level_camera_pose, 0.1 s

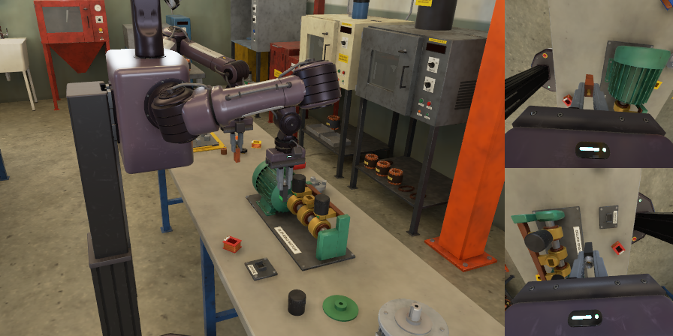R 105 583 1147, 0 100 0, -93 0 -36, 15. L -51 578 1435, 0 100 0, 93 0 36, 15. Base. Camera 850, 0 42 91, 100 -1 0
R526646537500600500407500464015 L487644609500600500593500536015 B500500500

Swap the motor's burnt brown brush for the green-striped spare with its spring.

R535642546500600500407500464008 L487645609500600500593500536008
